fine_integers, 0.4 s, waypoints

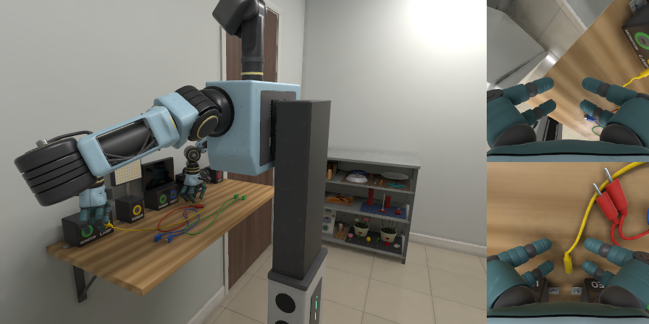R 470 -230 3, 0 0 -100, -7 100 0, 39, tips 19 -28 112, 19 28 112, -19 28 112, -19 -28 112. L 384 290 101, 0 0 -100, 71 -70 0, 33, tips 19 25 109, 19 -25 109, -19 -24 109, -19 25 109. Base. Camera -341 734 472, 49 -85 -22, -87 -50 0
47035,-22974,268,1061,-31371,-8,3942,1857,-2775,11199,1857,2787,11212,-1857,2787,11212,-1857,-2787,11212,38366,28996,10093,28972,12077,27,3315,1856,2463,10927,1857,-2472,10893,-1857,-2422,10930,-1857,2513,10937,0,0,0

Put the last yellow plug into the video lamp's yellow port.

47047,-23000,-595,1016,-31386,-8,3954,1857,-2792,11205,1857,2781,11222,-1857,2781,11222,-1857,-2781,11222,38360,28992,10089,28971,12078,24,3376,1856,2463,10921,1857,-2511,10901,-1857,-2409,10933,-1857,2531,10948,7,3,-1
